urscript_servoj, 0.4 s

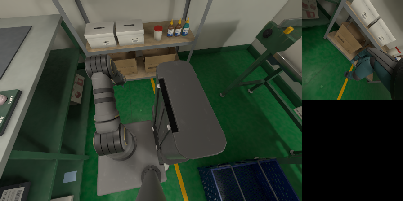R joints 90 54 -2 101 -10 -12 9, 62 -496 611, 0 1 -100, 1 -100 -1, 19, tips 12 17 104, 13 62 105, 5 36 63. Torso joints 420. Base. Head -100 62. Camera -72 94 1373, -8 -46 -88, -98 17 0
servoj([1.5752, 0.9429, -0.0277, 1.7673, -0.1670, -0.2087, 0.1570])
rq_move(194)
set_thumb([0.012, 0.017, 0.104])
set_index([0.013, 0.062, 0.105])
set_middle([0.005, 0.036, 0.063])
set_torso([0.420])
set_base([0.000, 0.000, 0.0000])
set_head([-1.7450, 1.0805])

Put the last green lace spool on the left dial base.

servoj([1.7297, 1.3518, -0.0612, 1.4457, -0.1649, -0.3070, 0.1975])
set_thumb([0.013, 0.018, 0.104])
set_index([0.013, 0.061, 0.105])
